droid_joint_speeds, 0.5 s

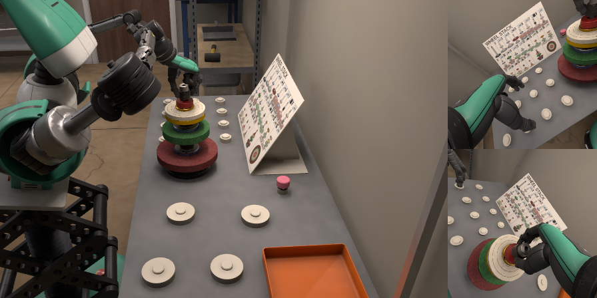R joints 142 24 -97 111 93 -71 69, 442 61 1053, -1 0 -100, 93 36 -1, 28, tips 15 25 124, 24 68 125, 6 68 125, -10 42 56, -22 42 51. L joints 110 106 -75 125 106 -71 9, 407 354 999, -4 -16 -99, -97 26 0, 80, tips 15 1 124, 24 -94 125, 6 -95 125, -10 -40 66, -22 -39 59. Torso joints 167. Base. Camera 299 -1087 1574, 19 82 -53, 97 -22 0

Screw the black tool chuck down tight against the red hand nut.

[0.23, -0.62, -0.18, -0.50, 0.37, -0.79, 1.42, 0.85, -0.002, -0.030, 0.009, 0.003, 0.014, 0.003, 0.001, 0.015, 0.005, 0.000, 0.000, 0.000, 0.000, 0.000, 0.000, 0.01, 0.00, 0.01, 0.01, 0.00, -0.01, 0.01, 0.17, 0.000, 0.000, 0.000, 0.000, 0.000, 0.000, 0.000, 0.000, 0.000, 0.000, 0.000, 0.000, 0.000, 0.000, 0.000, -0.002, 0.000, 0.000, 0.000]
